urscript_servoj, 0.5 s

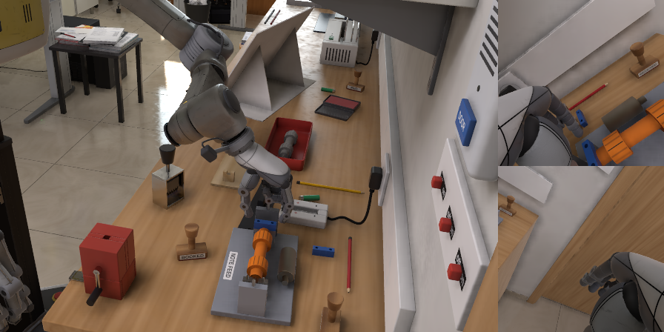R joints 7 47 4 131 41 -93 28, 524 -424 231, 0 0 -100, 100 0 0, 104, tips 9 -10 133, 25 112 135, 7 113 135, -11 113 131. L joints 51 26 -67 92 19 -87 90, 687 66 91, 0 0 -100, -95 -31 0, 32, tips 13 -17 134, 16 -85 136, 7 -47 81, -11 -43 72. Torso joints 889. Base. Camera 988 -705 690, -35 79 -51, 90 44 6
servoj([0.1166, 0.8134, 0.0762, 2.2916, 0.7071, -1.6227, 0.4844]) # right
rq_move(0) # right
set_thumb([0.009, -0.010, 0.133]) # right
set_index([0.025, 0.112, 0.135]) # right
set_middle([0.007, 0.113, 0.135]) # right
set_ring([-0.011, 0.113, 0.131]) # right
servoj([0.8825, 0.4550, -1.1661, 1.6013, 0.3320, -1.5138, 1.5755]) # left
rq_move(176) # left
set_thumb([0.013, -0.017, 0.134]) # left
set_index([0.016, -0.085, 0.136]) # left
set_middle([0.007, -0.047, 0.081]) # left
set_ring([-0.011, -0.043, 0.072]) # left
set_torso([0.889])
set_base([0.000, 0.000, 0.0000])

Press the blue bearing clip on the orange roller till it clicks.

servoj([0.8651, 0.4408, -1.1789, 1.5641, 0.3101, -1.4798, 1.5797]) # left
rq_move(175) # left
set_middle([0.007, -0.048, 0.080]) # left
set_base([0.000, 0.000, 0.0001])
